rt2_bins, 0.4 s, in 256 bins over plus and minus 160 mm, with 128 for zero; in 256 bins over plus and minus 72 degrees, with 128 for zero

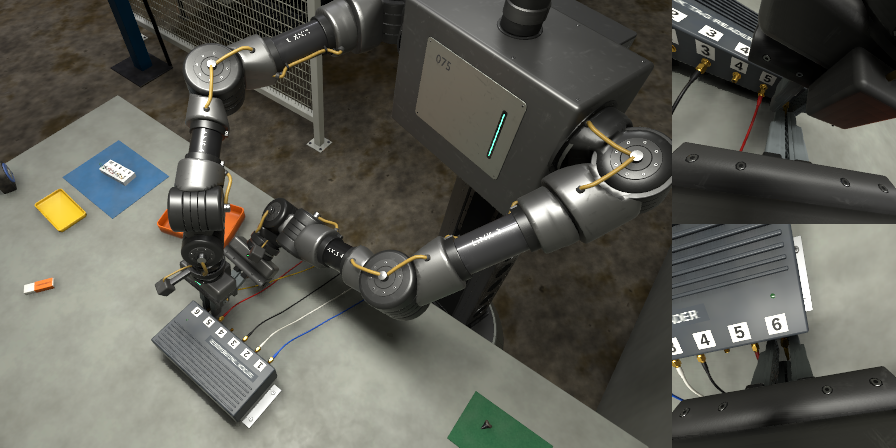R 632 -117 895, 18 5 -98, 29 -96 0, 15. L 604 -125 899, 87 12 -48, 28 -93 26, 2. Base. Camera 668 384 1786, -34 -48 -81, -82 58 0

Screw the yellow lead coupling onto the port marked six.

0 128 128 129 115 123 129 255 128 128 128 128 128 128 254 128 128 128
